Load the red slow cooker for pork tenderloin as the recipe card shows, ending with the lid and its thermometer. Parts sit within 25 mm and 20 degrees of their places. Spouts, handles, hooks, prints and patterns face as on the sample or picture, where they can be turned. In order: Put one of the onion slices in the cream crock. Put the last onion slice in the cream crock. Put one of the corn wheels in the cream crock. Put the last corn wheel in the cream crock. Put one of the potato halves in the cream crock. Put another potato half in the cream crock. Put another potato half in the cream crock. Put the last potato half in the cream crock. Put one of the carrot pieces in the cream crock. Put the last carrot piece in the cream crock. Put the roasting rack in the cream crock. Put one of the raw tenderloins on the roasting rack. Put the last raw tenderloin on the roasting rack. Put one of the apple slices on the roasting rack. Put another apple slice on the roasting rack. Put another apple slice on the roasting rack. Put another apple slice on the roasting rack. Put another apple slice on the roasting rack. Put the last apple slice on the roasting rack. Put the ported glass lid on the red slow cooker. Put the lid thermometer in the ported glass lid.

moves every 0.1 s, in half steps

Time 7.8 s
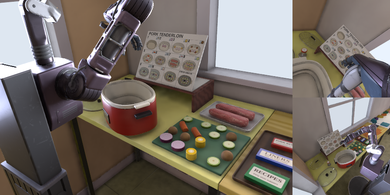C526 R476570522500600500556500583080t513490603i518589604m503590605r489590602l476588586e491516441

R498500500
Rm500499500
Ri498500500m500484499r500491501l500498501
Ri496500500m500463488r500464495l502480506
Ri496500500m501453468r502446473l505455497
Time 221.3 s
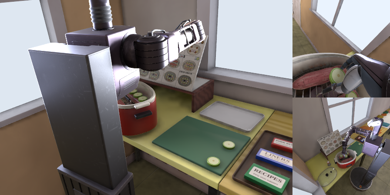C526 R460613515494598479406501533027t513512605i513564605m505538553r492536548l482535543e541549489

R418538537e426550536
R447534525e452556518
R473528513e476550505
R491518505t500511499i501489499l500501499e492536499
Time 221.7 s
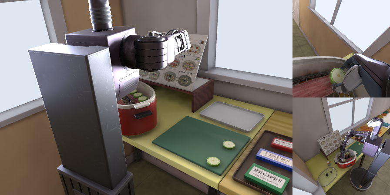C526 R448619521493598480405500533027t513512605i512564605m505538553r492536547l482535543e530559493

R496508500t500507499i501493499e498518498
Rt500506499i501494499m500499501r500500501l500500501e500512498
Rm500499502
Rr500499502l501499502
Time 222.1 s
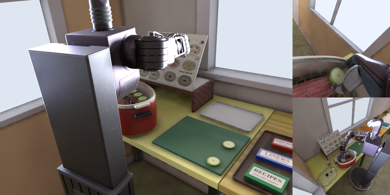C526 R448620521493598480406500533027t513511604i513565605m505537554r492536548l482535544e529562493

Rm500500502
Rt501508499i501492499m500500501
Rt501510499i501491499m500500499r500501499
R500502498t501511499i501489498l500500499
R502502498t500512499i501488498m500500498
Rt500513499i501487498r499500498
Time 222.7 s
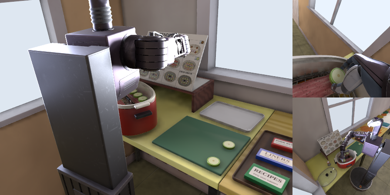C526 R448621521493598481406500533027t513511604i513564605m505537554r492536548l482534544e530562493

Rl500501499
Rt500511499i501489499m500501499
Rt501507499i501493499
R498502498t501506499i501494499m500500501r500500501l500499501
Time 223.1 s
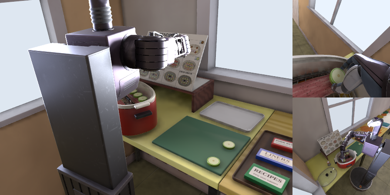C526 R448621521493598481406500533027t513511605i512564605m505538553r491536547l482535543e530562493

R498512498m500499502r500500502
R496524499m500499503l501499502e495536495
R496530499t500508499i501493499e495544493
R498526498t500506500i500494500m500500501e497538492
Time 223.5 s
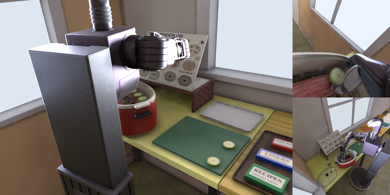C526 R448625521493598480406500533027t513511604i513565605m505537556r491536549l482534545e529567492

R500514498t500502500i500498500m500500499l500500499e498520496
R500506500t500499500i500501500r500500499
Rt500497500i500503500
Rt500495500i500505500
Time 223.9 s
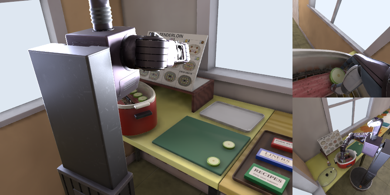C526 R448627521493598480406500533030t513509604i513567605m505537555r491536548l482534544e529570491

Rt500492500i500509500m500500503r500499502l500499503
Rt500496500i500507500m500500505r500499504
Ri500504500m500500505r500499503
Rm500500504
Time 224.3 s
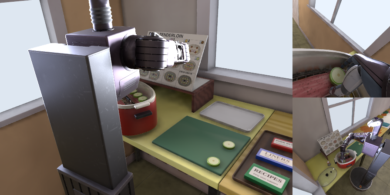C526 R448627521493598480406500533039t513504604i512575606m505537559r491534551l481533547e529570491

Rm500500503r500500502l501500501
Rl501500501
Rl501500501
Rr500500502l500500501
Rl500500501
R503488496l500500501
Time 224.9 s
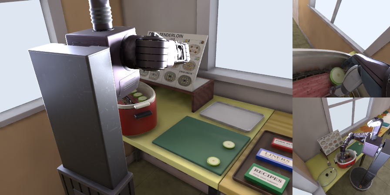C526 R448627521493598481406500533039t513504604i512575606m505537562r491534555l482533549e529570491

R513470492l500500501e517498494
R536454481502498498500r500499501e542492483
R565448470e571480469
R590450458504500498500l501500501e591466456
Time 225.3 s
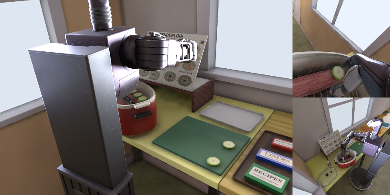C526 R457618517494598482405500532039t513504604i512575606m505537562r491533556l482533549e537567488

R603456453506500497500e598466443
R606464448506500497500e600470429
R606470448504500498500e591474422
R608476448504500498500e587478410
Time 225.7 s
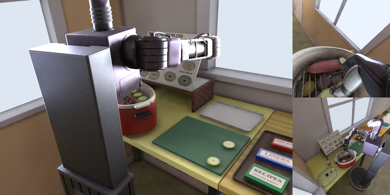C526 R478611508495599486406500533039t513504604i512575606m505537562r491533556l482533550e556561475

R608480448504500498500e579482403
R608488448504498498500e573486394
R610494448504498498500e564488387
R608504446506500497500e552492385
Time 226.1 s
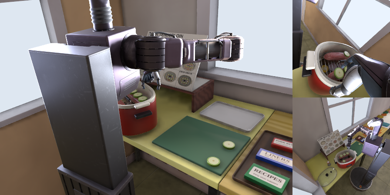C526 R500609498496599490405500532039t513504604i512575606m505537562r491533556l482533550e571558455

R608512446506500497500
R606526446506500497500
R604536447506498497500
R596548450506500497500
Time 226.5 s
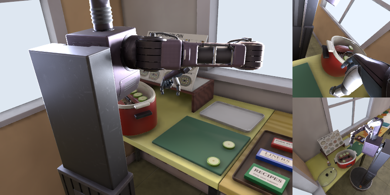C526 R521614487497600494405499532039t513504604i512575606m505537562r491533556l482533550e577559432

R592560450506500497500
R587570453505500495500
R583574451505500495500
R581574452505500495500
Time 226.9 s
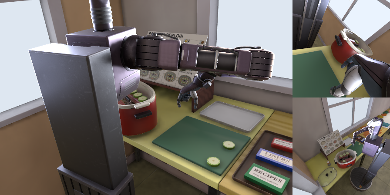C526 R539628478499600498406500533039t513504604i512575606m505537562r491533556l482533550e577562415

R580570448508500497500e493498446
R583564439510500497500
R584552431511500495500
R583536421513498494500
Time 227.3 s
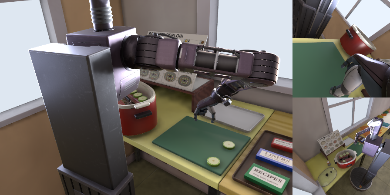C526 R556640466501600505406500533039t513504604i512575606m505537562r491533556l482533550e576562404

R580514413517498492500
R575500410517500492500
R569496411517500492500
R554502429513500494500
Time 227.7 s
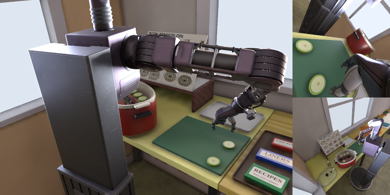C526 R570641448506598517406500533039t513504604i512575606m505537562r491533556l482533550e572556391

R532512454510500497500
R515516478
R507514491
hold
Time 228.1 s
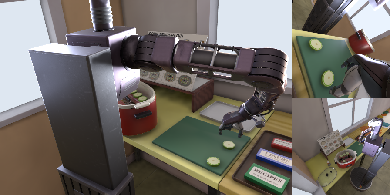C526 R574643444507598519406500533039t513504604i512575606m505537562r491533556l482533550e571555388

hold
hold
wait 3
R497498504
hold
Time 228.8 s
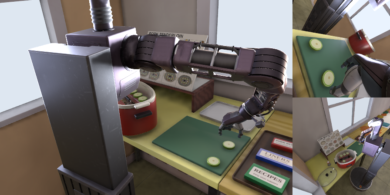C526 R574643444507598519406500533039t513504604i512575606m505537562r491533556l482533550e571555388

hold
hold
R498518502
R498538502
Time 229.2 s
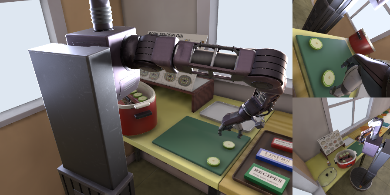C526 R574645444506598519405500533039t513504604i512575606m505537562r491533556l482533550e571556389

R499546504
R498542502t499503500i500497500
R498536502t500505500l500500499
R498532500t499502500l500500499
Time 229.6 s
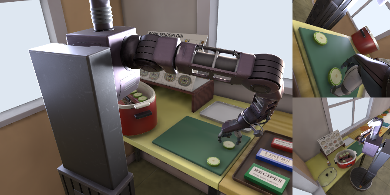C526 R574654444506598519406500533035t513507604i512572606m505537562r491533556l482533550e572560393

R496520500t500504500i500497500
R498508500t500499500i500500499l500500501
Rt500499500i500501500l500500501
Rt500504500i500495500
Rt500505500
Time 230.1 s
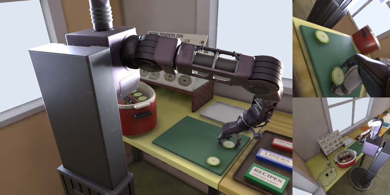C526 R574655444507598519406500533034t512508604i512571605m505537562r491533556l482533550e572562394

hold
Rt500505500i500495500
Rt501500500i500499500
Rt501505500i501495500r500501499l500500499
Rt501509499i501490499m500500497r500500498l501500498
Rt501512498i501488498r500500497
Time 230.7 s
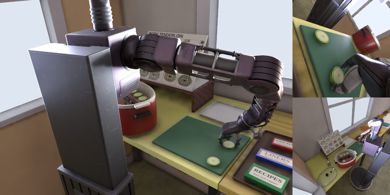C526 R574655444507598519406500533027t512511604i512566605m505537561r491534555l482533549e572562394

Rl501500498
Rt501513498i502487498m500500497r500500498l501500498
Rr500500498
Rm500500497r500500498l500500498
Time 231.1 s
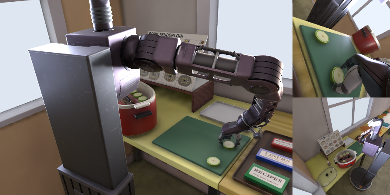C526 R574655444507598519406500533026t513512604i513565605m505537557r492533552l483533547e572562394

Ri501488498m500500497r500500498l500500498
hold
Rm500500498r500500498l500500498
R496496502
R491482509
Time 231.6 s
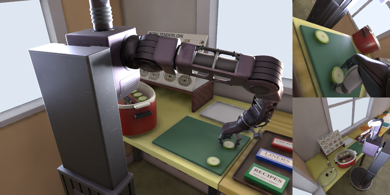C526 R574655444507598519405500533026t513512604i513565605m505537554r492533549l482533544e572562394

R482462520m500501499r500501499l500501499
R465446541
R447440559
R436442571
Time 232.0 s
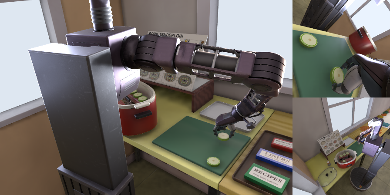C526 R568646451507598519406500533026t513512604i513565605m505538553r492534548l482534543e572558392

R431446577r500501499l500501499
R428450582
R428452582500500500500e513506539
R426454582e516504550
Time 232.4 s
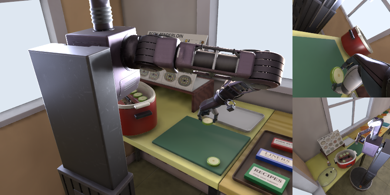C526 R554636467507598519405500533026t513512604i513565605m505538553r492535547l482535543e574559397

R426454582r499501499
R425456580500498500500
R423454578
R421452574
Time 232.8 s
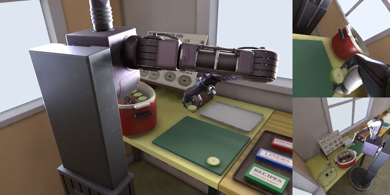C526 R540628482507598519405501532026t513512604i513565605m505538553r491536547l482535542e577561410

R418450571
R413448565500498502500
R410448558500496502500e499492589
R405446546500494500500
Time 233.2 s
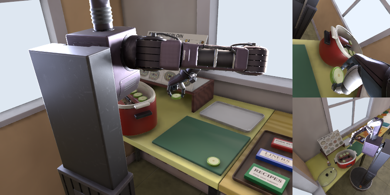C526 R524618495506598519405500530026t513512604i513565605m505538553r491536547l482535542e578561427

R402448535500494500500
R394456525500492500500
R390468522502492500500
R386484520
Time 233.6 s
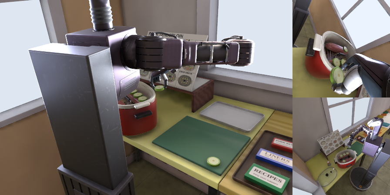C526 R504609501506598520403501525026t513512604i513565605m505538553r491536547l482535542e574560446

R383496519500496502500
R383508517500496502500e440522602
R383516517500496500500
R383522515500496500500
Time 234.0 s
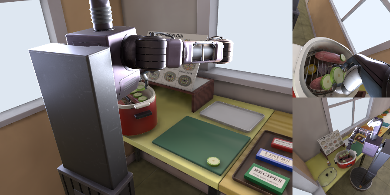C526 R482610505505598520403501522026t513512604i513565605m505538553r491536547l482535542e563564466

R385526514
R391532512500498502500
R401534511502498502500
R428534507502498500500
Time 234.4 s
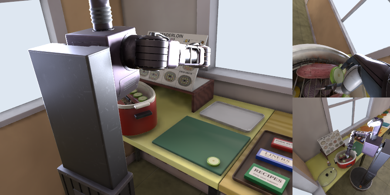C526 R461616507504598520402500521026t513512604i513565605m505538553r491536547l482535542e546572480

R456528505
R480520502500498500500
R490512501
hold
